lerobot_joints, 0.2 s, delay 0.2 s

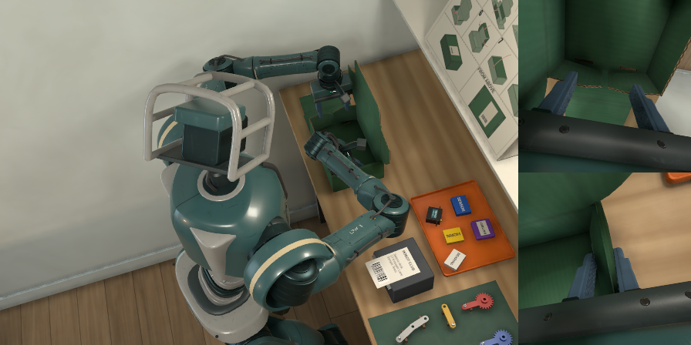R joints 69 -8 -99 83 38 -95 112, 442 94 40, 53 -17 -83, -30 -95 0, 25. L joints 59 51 -61 91 70 -94 -75, 489 306 80, 0 1 -100, -94 33 0, 70. Torso joints 399. Base. Camera -161 -821 1591, 19 57 -80, 85 -50 -16
{"right_j1.pos": 68.6, "right_j2.pos": -7.7, "right_j3.pos": -98.7, "right_j4.pos": 82.7, "right_j5.pos": 38.3, "right_j6.pos": -94.8, "right_j7.pos": 111.7, "right_grip.pos": 22, "left_j1.pos": 58.7, "left_j2.pos": 51.1, "left_j3.pos": -61.2, "left_j4.pos": 91.3, "left_j5.pos": 70.4, "left_j6.pos": -93.9, "left_j7.pos": -74.7, "left_grip.pos": 63, "t1.pos": 398.7, "forward.pos": 0.0, "left.pos": 0.0, "turn_left.pos": 0.0}

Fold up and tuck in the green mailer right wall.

{"right_j1.pos": 68.4, "right_j2.pos": -7.0, "right_j3.pos": -99.1, "right_j4.pos": 83.3, "right_j5.pos": 37.6, "right_j6.pos": -95.0, "right_j7.pos": 112.4, "right_grip.pos": 11, "left_j1.pos": 59.0, "left_j2.pos": 50.3, "left_j3.pos": -61.3, "left_j4.pos": 89.9, "left_j5.pos": 71.0, "left_j6.pos": -94.7, "left_j7.pos": -75.2, "left_grip.pos": 64, "t1.pos": 398.5, "forward.pos": 0.0, "left.pos": -0.1, "turn_left.pos": 0.0}
